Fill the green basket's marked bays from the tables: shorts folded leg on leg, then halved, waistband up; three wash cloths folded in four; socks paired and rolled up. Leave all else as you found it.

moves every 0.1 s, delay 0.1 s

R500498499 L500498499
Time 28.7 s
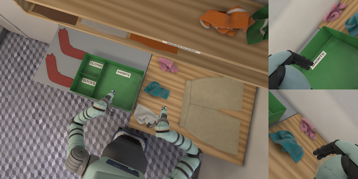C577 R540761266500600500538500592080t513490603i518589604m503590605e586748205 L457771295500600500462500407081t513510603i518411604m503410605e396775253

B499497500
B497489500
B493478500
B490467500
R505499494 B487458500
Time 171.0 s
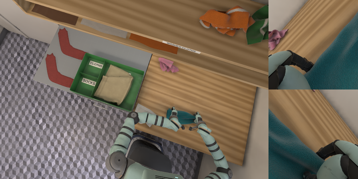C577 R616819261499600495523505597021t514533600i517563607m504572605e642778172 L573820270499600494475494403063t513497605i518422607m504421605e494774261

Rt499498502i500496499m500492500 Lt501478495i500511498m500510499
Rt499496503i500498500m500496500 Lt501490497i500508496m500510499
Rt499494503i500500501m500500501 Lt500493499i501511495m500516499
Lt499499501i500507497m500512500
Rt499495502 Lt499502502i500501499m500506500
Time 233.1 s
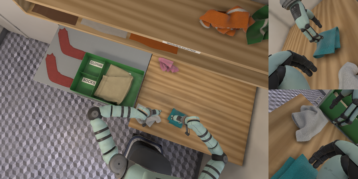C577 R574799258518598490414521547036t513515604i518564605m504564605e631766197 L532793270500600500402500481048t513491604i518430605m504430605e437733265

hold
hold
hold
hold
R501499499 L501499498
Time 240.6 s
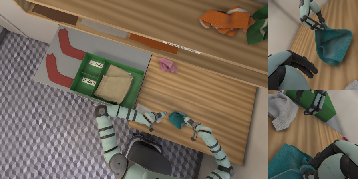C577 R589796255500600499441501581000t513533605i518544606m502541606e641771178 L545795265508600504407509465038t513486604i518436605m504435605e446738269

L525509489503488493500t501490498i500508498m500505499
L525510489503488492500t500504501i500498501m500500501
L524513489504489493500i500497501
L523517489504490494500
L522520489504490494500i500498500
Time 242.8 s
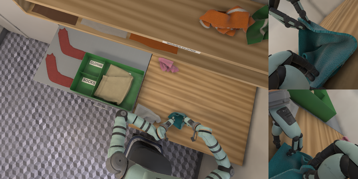C577 R589796255500600499441501581000t513533605i518544606m502541606e641771178 L568818257525594523430534437022t513478605i518443606m504443606e474775264

Lt500495500i500507500m500506500
Lt500495499i500508499m500506499
Lt500495499i500508499m500506499
Lt500495500i500508499m500506499
Li500507499m500505500
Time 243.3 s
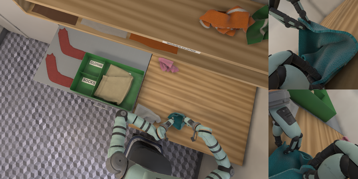C577 R589796255500600499441501581000t513533605i518544606m502541606e641771178 L568818257525594523430534437007t513472604i518453606m503452605e474775264

Lt500495500i500507498m500505500
Lt500493500i500507498m500506500
Lt500497499i499503499m500507499
Lt500488497i499507498m501504498
L499500500t502475490i497516493m501509495
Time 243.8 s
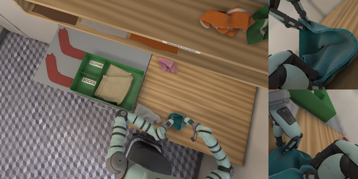C577 R589796255500600500441501581000t513533605i518544606m502541606e641771178 L568818257525594523430534437002t513471606i519456606m503457607e474775264

Lt504465484i497522489m501512493
Lt504464482i496523488m501513493
hold
Li496522488
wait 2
R508495494501502501500 L497488500499500501500
R517492488502504501500 L495477501498500502500e498485507
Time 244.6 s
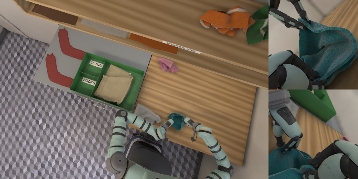C577 R589796255500600500441501581000t513533605i518544606m502541606e641771178 L568818257525594523430534437000t514469606i519458605m504458606e473775264

R520490484503505501500 L494471501498499502500e498481508
R519488483503505502500 L493468501498498502500e499481507
R518486484503505502500 L494467500498498502500e500481507
R517485485502505501500 L494467500498499502500e501479507
R513483485502505501500 L495465500498499502500
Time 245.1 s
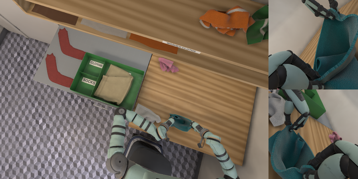C577 R600790247497600506449494586000t513533605i518544606m502541606e647767164 L565801258521596519430528434000t514469606i519458605m504458606e473765268

R509481486502505502500 L495464499498499503500
R507479487502504501500 L496464497498499502500
R506477487502503501500 L496464496499499502500
R505475488502503501500 L496464496499499502500
R504473488502503501500 L496464495498499502500
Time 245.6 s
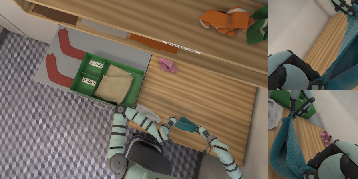C577 R606779240495599510456489589000t513533605i518544606m502540606e651759153 L563782257517597516430523432000t514469606i519458605m504459606e474752271

R503471488502503501500 L495465495
R501470488502503501500 L495466494499499501500
R500470489502503501500e501484493 L495467494498498502500
R500470490502503500500 L495469494
R499471491501503500500 L495471495499499502500
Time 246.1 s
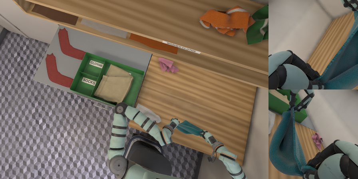C577 R607765234494599514461485591000t513533605i519544606m502540606e653748146 L561765254514598514431520430000t514469606i519458605m504459606e477736272

R499473492501502501500t504532483 L495474495
R499483495501501500500 L496484497499500501500
hold
L498499501
R501499500
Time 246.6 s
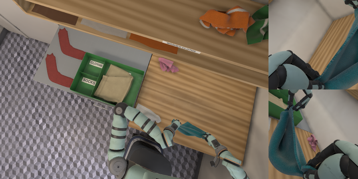C577 R606755231494598516464482592000t513533605i519544606m502541606e653741144 L560755252512599512431517429000t514469606i519458605m504459606e477727271

hold
hold
hold
R500499499
hold
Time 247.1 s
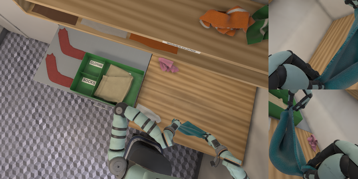C577 R606755231493598516464482592000t513533605i519544606m502541606e653741143 L560755252512599512431517429000t514469606i519458605m504459606e477727271

hold
hold
hold
hold
hold
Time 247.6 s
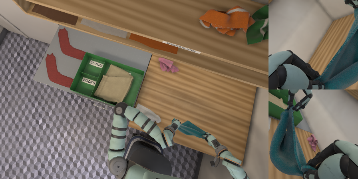C577 R606755231493598516464482592000t513533605i519544606m502541606e653741143 L560755252512599512431517429000t514469606i519458605m504459606e477727271

hold
hold
hold
hold
hold
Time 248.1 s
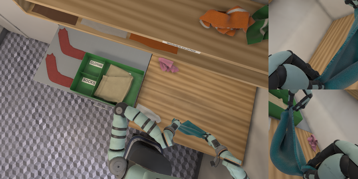C577 R606755231493598516464482592000t513533605i519544606m502541606e653741143 L560755252512599512431517429000t514469606i519458605m504459606e477727271

Lt503467483i496521489m500511493
Lt501481492i498508496m499500497
Lt499506499i500488501m499485500
Lt499520499i499477500m500477500
Lt498524499i499478498m501480500
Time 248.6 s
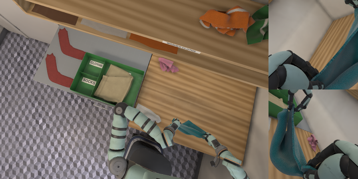C577 R606755231494598516464483592000t513533605i519544606m502541606e653741143 L560755252512599512431517429006t514469605i519451606m503451605e477727271

Lt499517499i499484498m500486499
Lt500507499i499494499
Lt500501500m500497500
hold
hold
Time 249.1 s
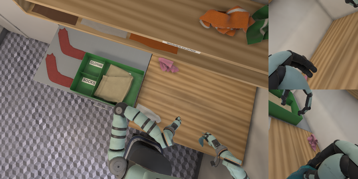C577 R607755231494598516464483592000t513533605i518544606m502540606e653741143 L560755252512599512431517429045t513490604i517432605m503432605e477727271

hold
hold
hold
hold
hold
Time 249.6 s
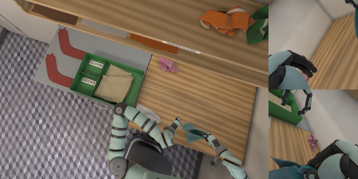C577 R606755231494598516464483592000t513533605i518544606m502541606e653741143 L560755252512599512431517429044t513489604i517432605m504432605e477727271

L498498500
hold
hold
hold
hold
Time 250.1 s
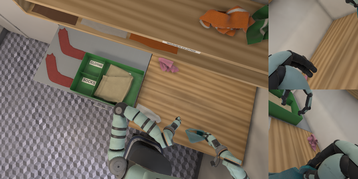C577 R606755231494598516464483592000t513533605i518544606m502541606e653741143 L560755252512599512431517429044t513489604i517432605m504432605e477727271

hold
R499493501501500500500 L493504500502504498500t500501500i500499500m500498500
R498488503502500501500 L488509501503508496500t500502500i500498500
R497486505502500501500 L486511501503510495500
R497486506503500501500 L487512501503512495500
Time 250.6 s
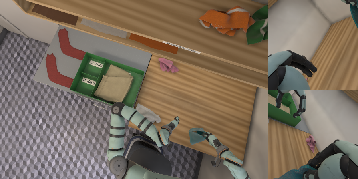C577 R606752232493598518464481591000t513533605i518544606m502540606e653740144 L557758253516598514427522436047t512490604i517431605m504431605e472732272

R498486506503500501500 L488514500503513495500
R499487506503500501500 L489515499504512495500
R498487506503500501500 L492516498504512495500
R497488507503500501500 L494517498503513494500
R497489508503500501500 L496518497503513493500
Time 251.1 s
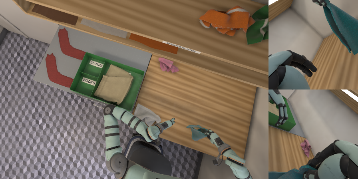C577 R606746236491597523465475590000t513533605i518544606m502540606e653740148 L552767253529594515416533457048t512491604i517430605m504431605e457749271

R498489508503501501500 L497519497503512492500
R498490508503501501500 L497519496502511491500
R497491508503500501500 L498519496502511491500
R497492508503500501500 L499518496502511492500
R498493509503500501500 L500517496502511492500
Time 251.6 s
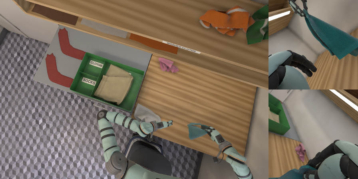C577 R605741241489595528466470589000t513533605i518544606m502540606e653740154 L552777251545588511415547476048t512491604i517430605m504431605e444766263

R498494508503500501500 L501517496502510493500
R498495507 L502516495502508494500
R498496504502500500500 L501509497501505496500
hold
hold
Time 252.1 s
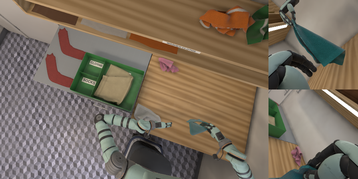C577 R604739246488594532466466588000t513533605i518544606m502540606e653741158 L553785250557582506418557492048t512491604i517430605m504431605e437773258

hold
hold
L500498499
hold
L500499499
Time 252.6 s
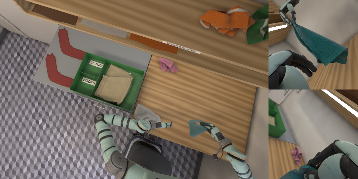C577 R604739246488594532466466588000t513533605i518544606m502540606e653742158 L553785249557582506418557492048t512491604i517430605m504431605e437773258

L500499499
hold
hold
hold
hold
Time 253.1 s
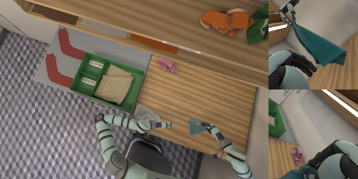C577 R604739246488594532466466588000t513533605i518544606m502540606e653742158 L553785249557582506418557492048t512491604i517430605m504431605e438773258

hold
hold
hold
hold
hold
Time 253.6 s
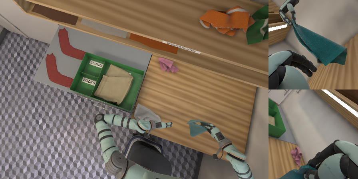C577 R604739246488594532466466588000t513533605i518544606m502540606e653742158 L553785249557582506418557492048t512491604i517430605m504431605e438773258

hold
hold
hold
hold
hold
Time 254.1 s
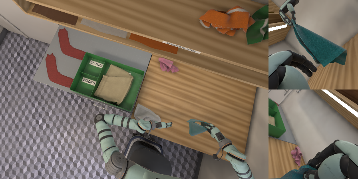C577 R604739246488594532466466588000t513533605i518544606m502540606e653742158 L553785249557582506418557492048t512491604i517430605m504431605e438773258

hold
hold
hold
hold
hold
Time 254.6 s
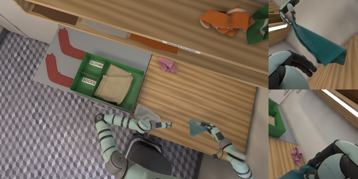C577 R604739246488594532466466588000t513533605i518544606m502540606e653742158 L553785249557582506418557492048t512491604i517430605m504431605e438773258

hold
hold
hold
hold
hold
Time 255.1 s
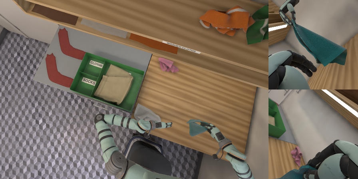C577 R604739246488594532466466588000t513533605i518544606m502540606e653742158 L553785249557582506418557492048t512491604i517430605m504431605e438773258

hold
hold
hold
hold
hold
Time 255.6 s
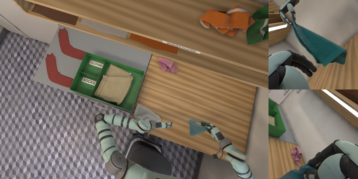C577 R604739246488594532466466588000t513533605i518544606m502540606e653742158 L553785249557582506418557492048t512491604i517430605m504431605e438773258

hold
hold
hold
hold
hold
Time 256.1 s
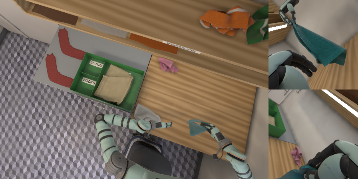C577 R604739246488594532466466588000t513533605i518544606m502540606e653742158 L553785249557582506418557492048t512491604i517430605m504431605e438773258

hold
hold
hold
hold
hold
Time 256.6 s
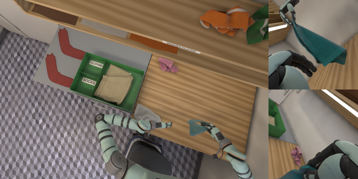C577 R604739246488594532466466588000t513533605i518544606m502540606e653742158 L553785249557582506418557492048t512491604i517430605m504431605e438773258

hold
R497499499500501500500 L501494502499496503500t500498500i500502500m500502500
R495499500500503500500 L503489504498493506500t500495500i500503500m500501500
R495498500500504500500 L505487505497491508500t500498500i500502500m500501500
R495498500500504500500 L505487506497490508500m500501500
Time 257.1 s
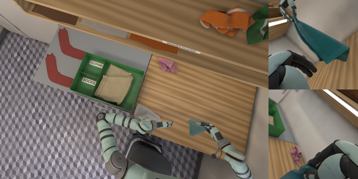C577 R603739246489594532469466589000t513533605i518544606m502540606e652741158 L554783251551586508416552484044t513488604i517432605m504432605e440772260

R494498500500504500500 L505487506497490509500
R493498500500504500500 L506488505497490509500
R494498500500504500500 L506488505497490509500
R494498500500504500500 L506489506497489510500
R493498500501504500500 L507489506497489510500
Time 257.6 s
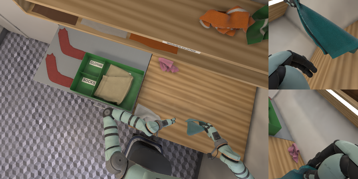C577 R600739247491594533476466591000t513533605i518544606m502540606e652739160 L557777255533594510413535465043t513489604i517433605m504432605e453764267

R493499500501505500500 L507490506497489509500
R493498500500505500500 L507491505495489506500
R493498500500504500500 L506492505494490502500
R493498500500504500500 L505493505492490497500
R494498500500504500500 L505494505491490493500
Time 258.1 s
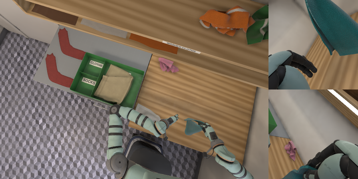C577 R597739247494594534484466592000t513533605i518544606m502540606e652737163 L561773258521598506420521444043t513489604i517433605m504432605e466754271

R493498500500503500500 L505494505491490492500
R494498500500503500500 L506495504491490492500
R495498500500504500500 L507495503491491492500
R494499500500504500500 L507495503491491492500
R494499500500503500500 L507496503491491492500
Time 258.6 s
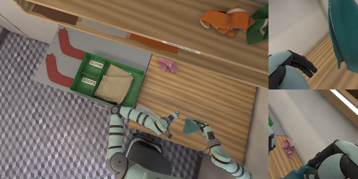C577 R595739248496594534491466593000t513533605i518544606m502541606e651735166 L566771261535593494435520427043t513489604i517433605m504432605e467757271

R495498500500503500500 L507497502492491492500
R495498500500504500500 L506497502492492493500
R495498500500503500500 L506498501492492494500
R495499500500503500500 L507498501493492494500
R496498500 L506498501494493494500
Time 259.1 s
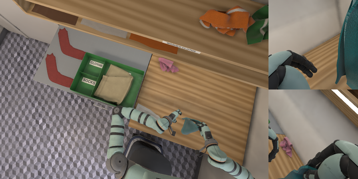C577 R592739248498594534496466594000t513533605i518544606m502541606e650733170 L570770262549586486450514414043t513489604i517433605m504432605e470761270

R497498499500501500500
L500499499499499499500
hold
hold
L499498499
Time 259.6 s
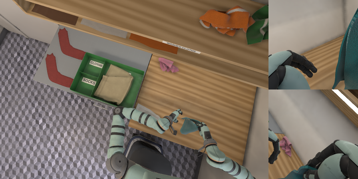C577 R592739248499594534498466594000t513533605i518544606m502541606e649732171 L572770262553583484455512411043t513489604i517433605m504432605e471763269

hold
hold
R498498500 L498498499
hold
L499498499
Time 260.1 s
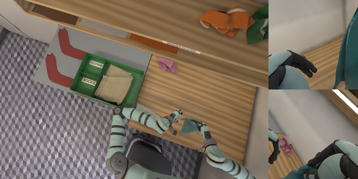C577 R591739249499594534498466594000t513533605i518544606m502541606e649732171 L572769262553583484455512411043t513489604i517433605m504432605e471763269

hold
hold
hold
hold
hold
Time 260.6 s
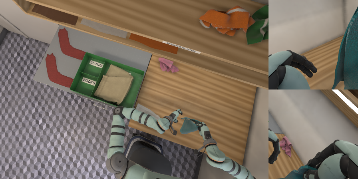C577 R591739249499594534498466594000t513533605i518544606m502541606e649732172 L572769262553583484455512412043t513489604i517433605m504432605e471763269

hold
hold
L506503498
L513508496
R499499499 L515510495
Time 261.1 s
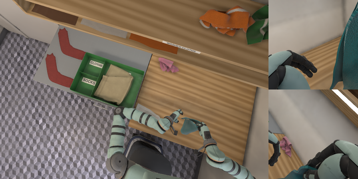C577 R591739249499594534498466594000t513533605i518544606m502541606e649732172 L574771262553583484455512411043t513489604i517433605m504432605e472763269

L514511496
L514510496
L513509496
L508505497
hold
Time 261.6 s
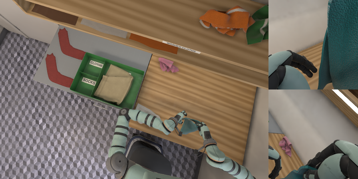C577 R591739249499594534498466594000t513533605i518544606m502541606e649732172 L582777260553584484455512412043t513489604i517433605m504432605e480767267

hold
hold
hold
Lt500498500i500503500m500503500
Lt500495500i500505500m500505500
Lm500505500
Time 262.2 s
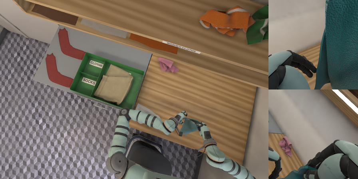C577 R591739249499594534498466594000t513533605i518544606m502541606e649732172 L582777260553583484455512412043t513488604i517433605m504433605e481768267

Lt500496500i500504500m500505500
Lt500496500i500504500m500505500
Lt500496500i500504500m500505500
Lt500496500i500504500m500505500
Lt500496500i500504500m500505500
